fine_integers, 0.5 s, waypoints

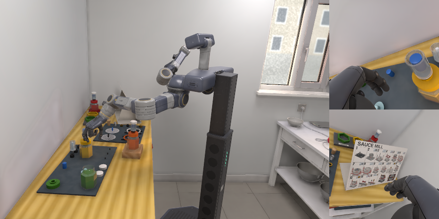R 416 -263 402, 0 0 -100, 100 0 0, 96, tips 15 -12 123, 21 106 124, 4 106 125, -13 107 122, -28 104 102. L 434 494 154, 0 0 -100, -51 -86 0, 50, tips 15 -14 124, 24 -79 126, 7 -79 125, -10 -41 66, -21 -39 60. Base. Camera -525 1395 739, 48 -83 -30, -86 -51 6
41591,-26342,40231,-22200,-22212,44,9600,1497,-1205,12306,2110,10565,12424,396,10633,12532,-1254,10669,12163,-2814,10437,10222,43363,49421,15394,30274,-8369,47,4985,1523,-1436,12450,2416,-7898,12589,683,-7943,12528,-1019,-4075,6607,-2144,-3886,5959,0,0,0

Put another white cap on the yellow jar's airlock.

41580,-26367,40208,-22201,-22205,31,9600,1492,-1200,12307,2112,10562,12425,393,10631,12533,-1256,10666,12164,-2815,10434,10224,34973,51396,4294,31429,-1506,-8,5001,1533,-1480,12449,2413,-7905,12586,680,-7950,12524,-1027,-4078,6627,-2064,-3900,5947,2,-6,5
